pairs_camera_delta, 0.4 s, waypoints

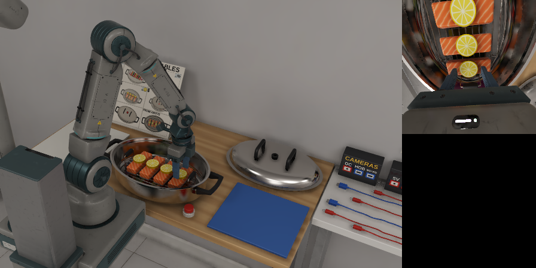R -69 125 1571, -4 83 55, 46 -48 75, 56. Base. Camera 1067, 4 -83 -56

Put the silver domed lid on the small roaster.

position x=+64 y=-45 z=-2 rotation rx=+0.7 ry=-9.7 rz=-6.1 grip=-1 | base forward=+0 left=+0 turn_left=+0.0
